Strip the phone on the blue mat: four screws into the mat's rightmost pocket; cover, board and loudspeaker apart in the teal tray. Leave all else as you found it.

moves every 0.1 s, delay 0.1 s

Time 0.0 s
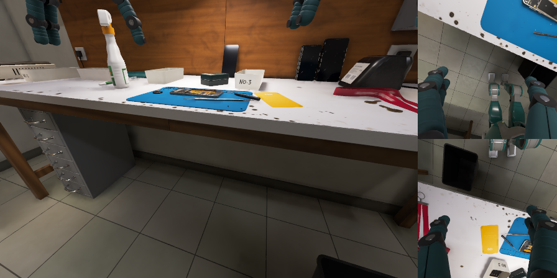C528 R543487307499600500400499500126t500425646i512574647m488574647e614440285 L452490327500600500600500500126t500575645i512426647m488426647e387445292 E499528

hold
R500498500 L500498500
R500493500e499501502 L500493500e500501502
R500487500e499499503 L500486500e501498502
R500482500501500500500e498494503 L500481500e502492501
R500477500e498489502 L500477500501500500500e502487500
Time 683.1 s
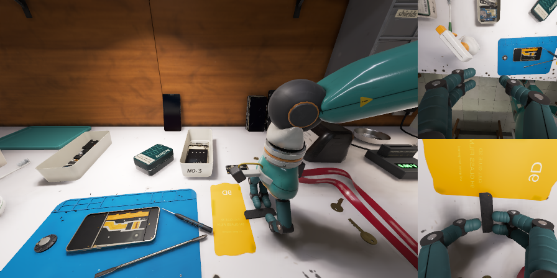C529 R529570304500600502487498599016t500482630i512515630m488515631e595482281 L404496292500600500600500502039t500529645i512472646m488472647e364442228 E499529

hold
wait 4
Ri500499500
hold
hold
hold
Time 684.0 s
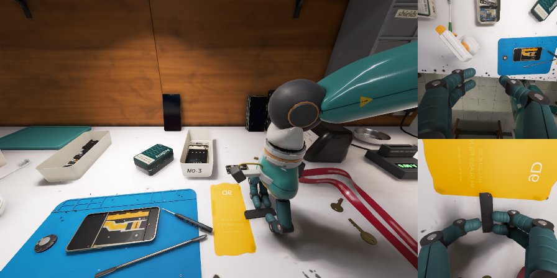C529 R529570304500600502487498599016t500482630i512515631m488515631e595482281 L404496292500600500600500502039t500529645i512472646m488472647e364442228 E499529

hold
hold
Rt500503498
hold
hold
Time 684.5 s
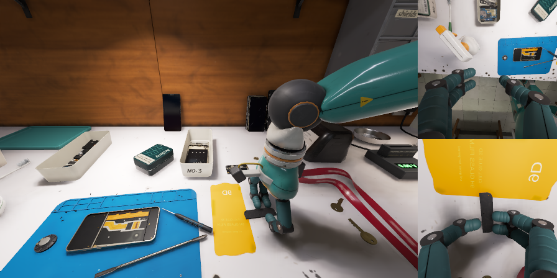C529 R529570304500600502487498599016t500482630i512515631m488515631e595482281 L404496292500600500600500502039t500529645i512472646m488472647e364442228 E499529

Rm500498499
hold
hold
hold
hold
hold
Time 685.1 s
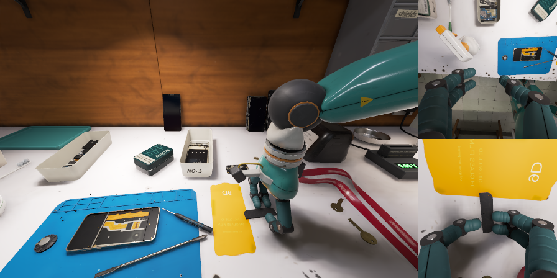C529 R529570304500600502487498599016t500482629i512515631m488515631e595482281 L404496292500600500600500502039t500529645i512472646m488472647e364442228 E499529

hold
hold
hold
R500498500
R500494500
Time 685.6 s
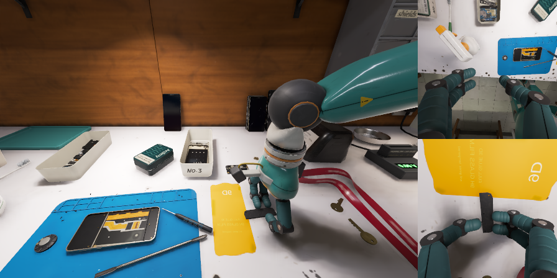C529 R529570304500600502487498599016t500482629i512515631m488515631e595482281 L404496292500600500600500502039t500529645i512472646m488472647e364442228 E499529

R500489500t500502499
R500486500
R500490500i500498499
hold
hold
